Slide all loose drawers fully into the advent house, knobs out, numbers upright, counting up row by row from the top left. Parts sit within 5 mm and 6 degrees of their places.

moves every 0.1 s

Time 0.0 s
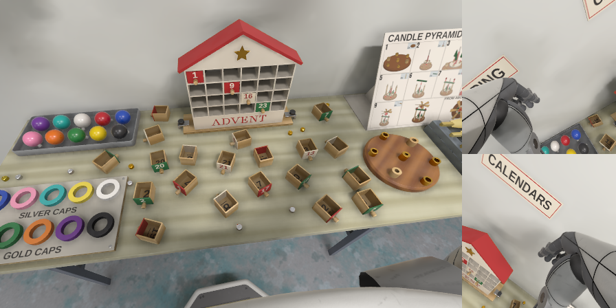C553 R556521376500600500482500598104t509490633i525612635m507613635r489613631e621522318 L414525364500600500519500402104t509510633i525388635m506387635r489387631e365519282

R500499498 L500499498
L500501498
R500499499 L501504497
L503512495500500501500
L506520492500499502500
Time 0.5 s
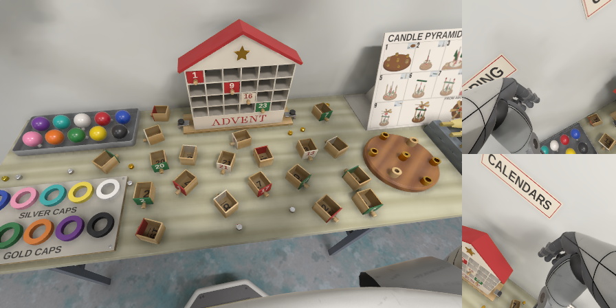C553 R556521376500600500482500598104t509490633i525612635m507613635r489613631e621522318 L414527363499600500518500402104t509510633i525388635m506387635r489387631e365520282

L507527491500499503500
L508529490
L507527491499500502500
L506520493
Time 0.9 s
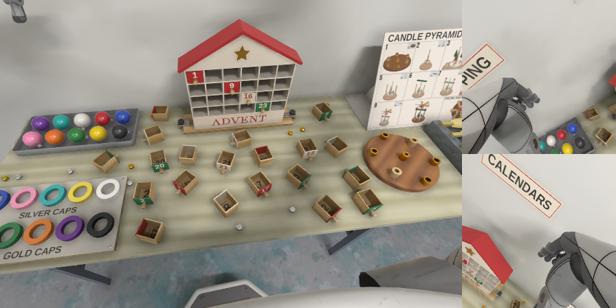C553 R556521376500600500482500598104t509490633i525612635m507613635r489613631e621522318 L417538360496600500519500402104t509510633i525388635m506387635r489387631e363524281

L503511495500499501500
L501504497
hold
hold
hold
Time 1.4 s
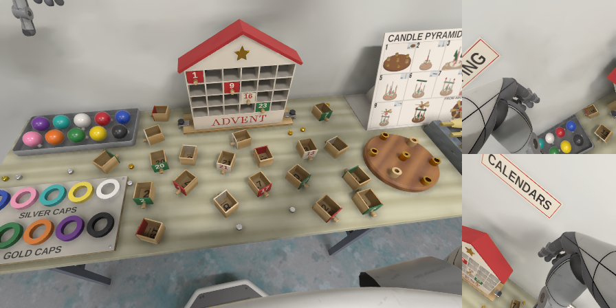C553 R556521376500600500482500598104t509490633i525612635m507613635r489613631e621522318 L418542359495600499520501402104t509510633i525388635m506387635r489387631e362526281

hold
L500499498
hold
L500498498
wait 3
R500496498 L500497498
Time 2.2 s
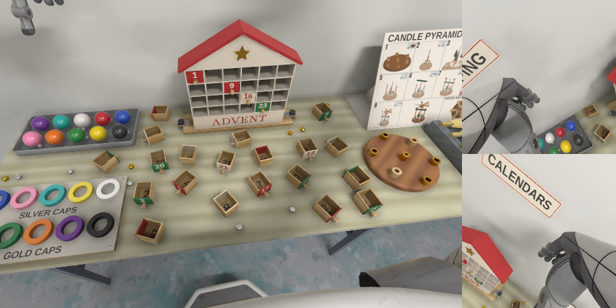C553 R556521376500600500482500598104t509490633i525612635m507613635r489613631e621522318 L418541359495600499520500402104t509510633i525388635m506387635r489387631e362525281

R500490498e498492502 L500491498e501491501
R499482498e498484502 L499482499e501482501
R499474498e497477502 L499474499e501477502
R500473498e497477503 L500473498e502478503
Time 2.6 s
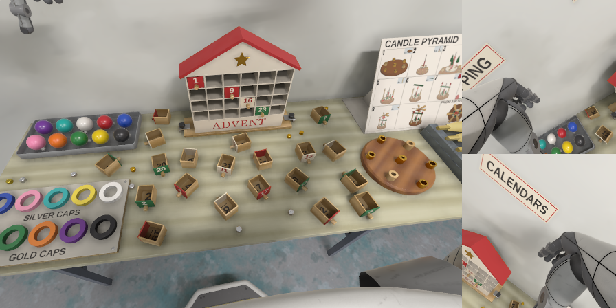C553 R556519375500600500482500598104t509490633i525612635m507613635r489613631e621521318 L418540359495600499520500402104t509510633i525388635m506387635r489387631e362525280

R500474499e497477502 L500473498e502477503
R500479499e499480502 L500478499e501479502
R500478499e499479502 L500478499e501479502
R500478499e499479501 L500479499e500479502
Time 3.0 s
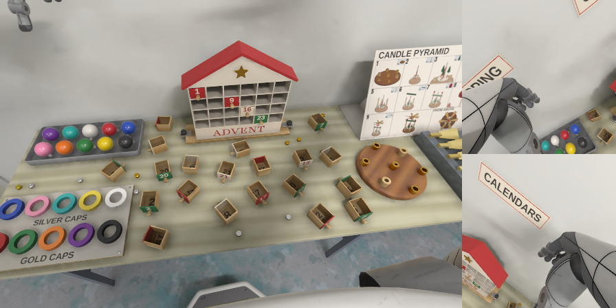C553 R556519376500600500482500598104t509490633i525612635m507613635r489613631e621521318 L418540359495600499520500402104t509510633i525388635m506387635r489387631e363524281

R499484498e501482500 L499484498e500482501
R499493498 L499493498
hold
hold
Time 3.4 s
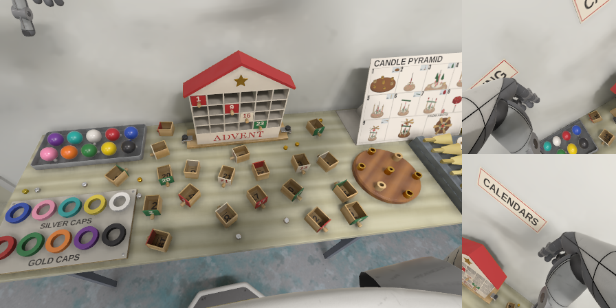C553 R556521376500600500482500598104t509490633i525612635m507613635r489613631e621522318 L418541359495600499520500402104t509510633i525388635m506387635r489387631e362525280

R500498499
hold
B501499500
B505491497
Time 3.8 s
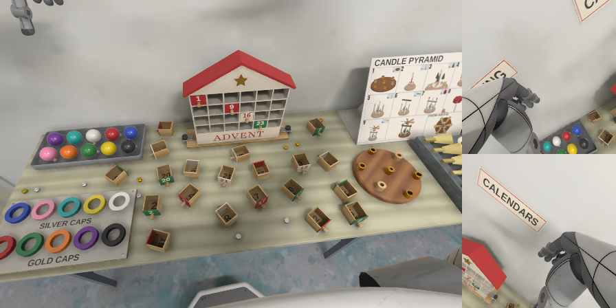C553 R556520376500600500482500598104t509490633i525612635m507613635r489613631e621522318 L418541359495600499520500402104t509510633i525388635m506387635r489387631e362525280

B512477493
B520463489
B524455486
B525453485
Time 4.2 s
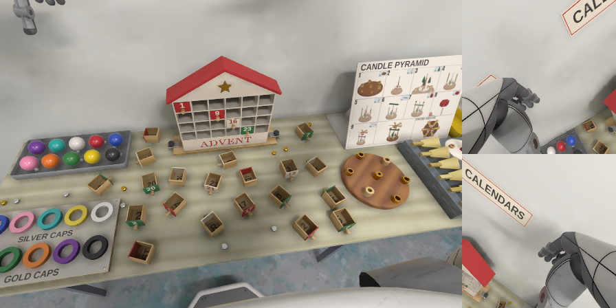C553 R557520376500600500482500598104t509490633i525612635m507613635r489613631e623522318 L419541360495600500520500402104t509510633i525388635m506387635r489387631e364525282

B523458487
B517469491
B508484495
hold
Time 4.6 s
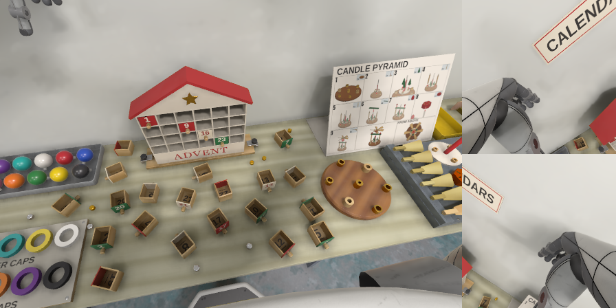C553 R555521375499600499482500598104t509490633i525612635m507613635r489613631e619521316 L417541358494600499520500402104t509510633i525388635m506387635r489387631e360525278

hold
hold
hold
hold
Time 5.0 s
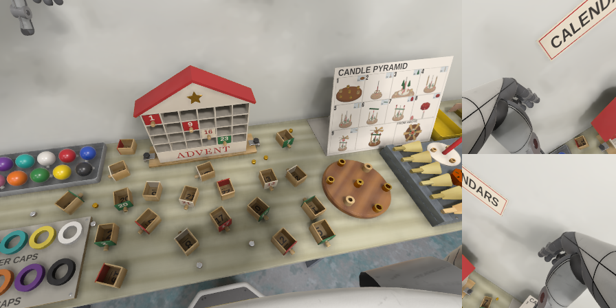C553 R556520376500600500482500598104t509490633i525612635m507613635r489613631e622522318 L418541359495600500520500402104t509510633i525388635m506387635r489387631e363525281

hold
hold
L498498496
hold
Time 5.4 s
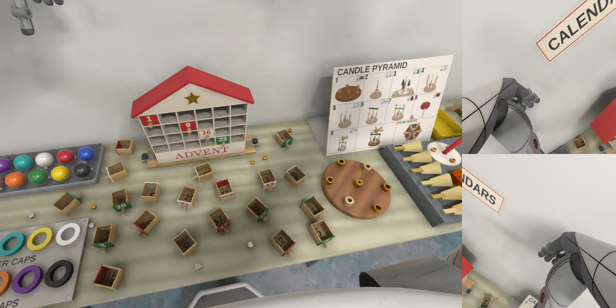C553 R556520375500600500482500598104t509490633i525612635m507613635r489613631e621521317 L418541359495600499520500402104t509510633i525388635m506387635r489387631e362525280

hold
hold
Li498500500m499514500r500505501
Li495500500m498542489r499529498
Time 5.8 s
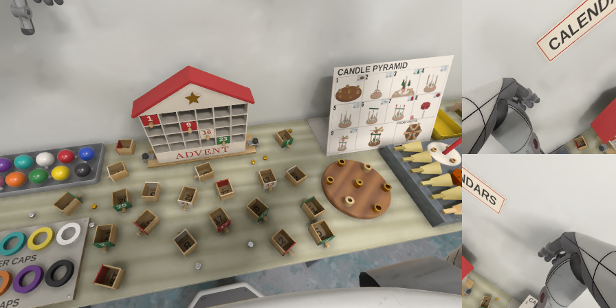C553 R556520376500600500482500598104t509490633i525612635m507613635r489613631e621521317 L418541359495600499520500402104t509510633i524388635m506390635r489388631e362525280

Li493500500m499560463r499563474
Li494500500m501548448r501562447
Lm502523458r505535447
Lm501505480r503509469
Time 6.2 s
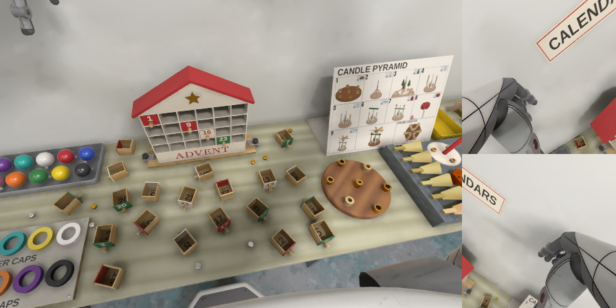C553 R556520376500600500482500598104t509490633i525612635m507613635r489613631e621521318 L418541359495600499520500402074t509510633i517388634m506452586r490457584e362525280

Lm501501494r499501491
Lr499500495
Lm500500499
L498502497500499501500t501495501i499508501
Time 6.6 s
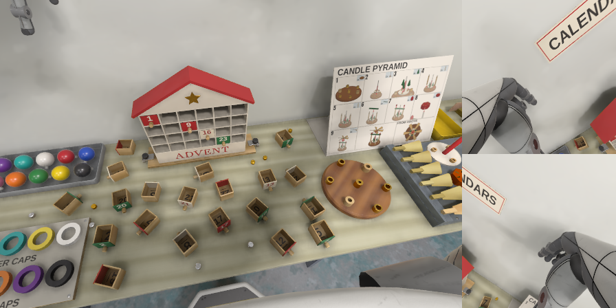C553 R556520376500600500482500598104t509490633i525612635m507613635r489613631e621521317 L418541359495600499520500402074t509510633i517388634m507453580r489457573e362525280

L495508496500497502500t501491501i499511501
L490516493499495503500t502489501i500513501
L485524491499493504500t502490500i500511500
L481533489498491505500t501491500i500511500
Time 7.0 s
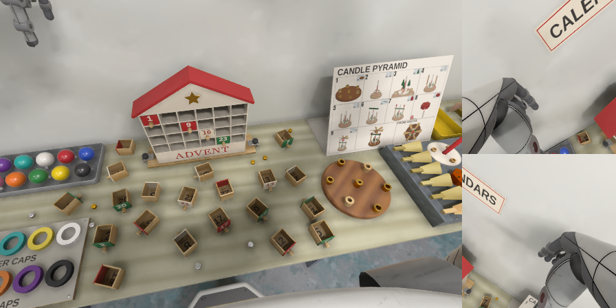C553 R556520376500600500482500598104t509490633i525612635m507613635r489613631e621521317 L414547357491600498527501404054t511498634i516403635m507453580r489457572e360527278

L478540488498489506500t502491500i500505500
L476544487497488507500t502491500i500505500
L474546486497487508500t500498500i500504500
L475547486496487508500t500489499i501516499m500500498r500500497
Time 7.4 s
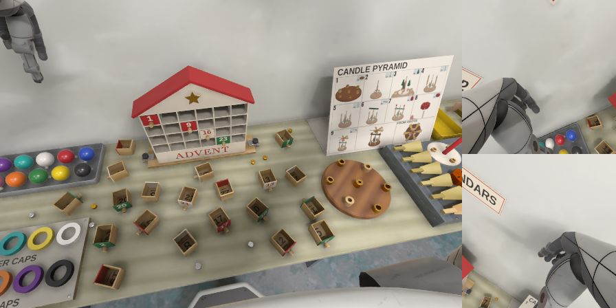C553 R556520376500600500482500598104t509490633i525612635m507613635r489613631e621521318 L405565352483598492542500409041t512489634i516410635m507453580r489457572e357534275

L475547486496487507500t500501500i500501500m500500501r500500499e497511496
L475546487495487507500t500498500m500500501e497504496
L474545487495487507500m500500501e498507498
L474545487495487507500i500498500e499514501
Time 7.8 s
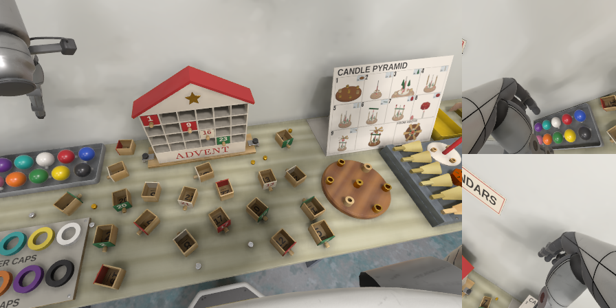C553 R556520376500600500482500598104t509490633i525612635m507613635r489613631e621522318 L394584346475595482558500419038t512487634i516412635m507453580r489457571e356537273

L474546487495487507500e499513502
L474547487495487506500e499512502
L474546487495487506500e501515504
L474547487494488506500e501515505
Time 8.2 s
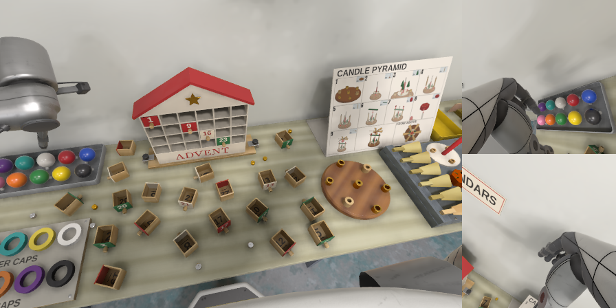C553 R556521376500600500482500598104t509490633i525612635m507613635r489613631e622522317 L383604341472591470573500431038t513486634i516412635m507453580r489457571e355543273

L474546487494488505500e504512507
L475546487494487505500e505516509
L476546487494488505500e504523507
L481544488495489504500e505524508
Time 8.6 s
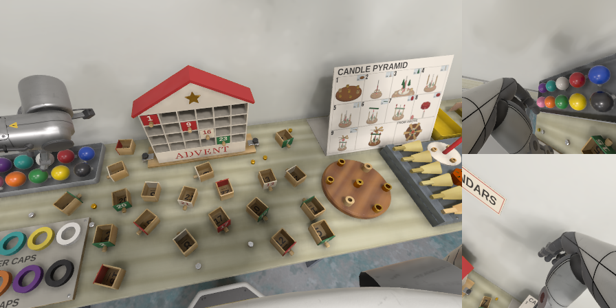C553 R556520376500600500482500598104t509490633i525612635m507613635r489613631e621521317 L372623335472586457584500445038t513486634i516412635m507453580r489457571e356549275

L488541488496492503500
L495533490498495502500
L500523493499497501500
L503513495
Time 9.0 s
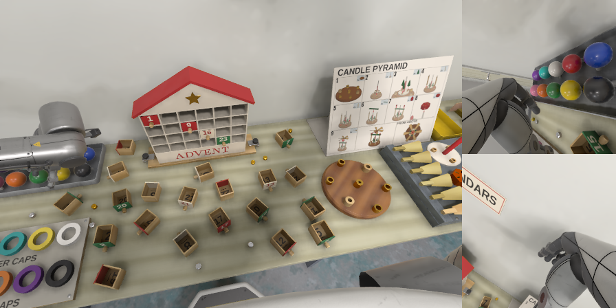C553 R556520376500600500482500598104t509490633i525612635m507613635r489613631e622522317 L369637331474583451588500453038t513486634i516412635m507453580r489457571e358558277

L502505498
hold
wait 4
L501499499
hold
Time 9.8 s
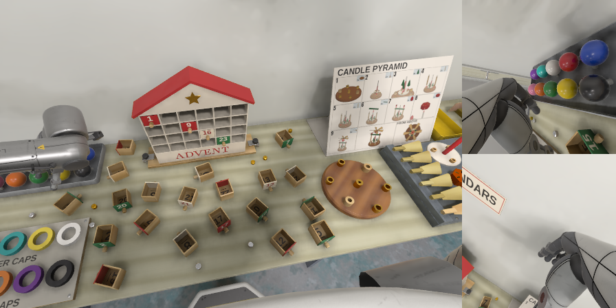C553 R556520376500600500482500598104t509490633i525612635m507613635r489613631e621522317 L370639331474583451588500453038t513486634i516412635m507453580r489457571e358559277

hold
hold
L504503498
L510508496500501500500
L516514493e507507510
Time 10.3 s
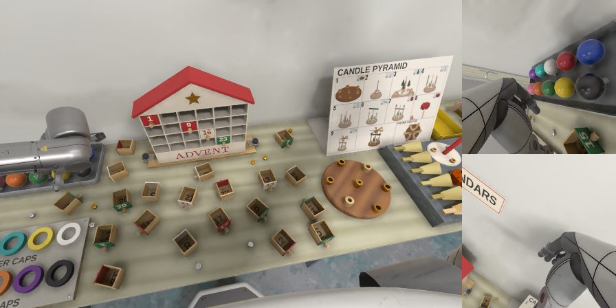C553 R556520376500600500482500598104t509490633i525612635m507613635r489613631e621522317 L372640331474583451588500453038t513486634i516412635m507453580r489457571e359560278

L519518492500501500500e509503514
L517521493500501500500e509506513
L513523494i500502500e508512509
L507523496500501500500t501497500i500505500
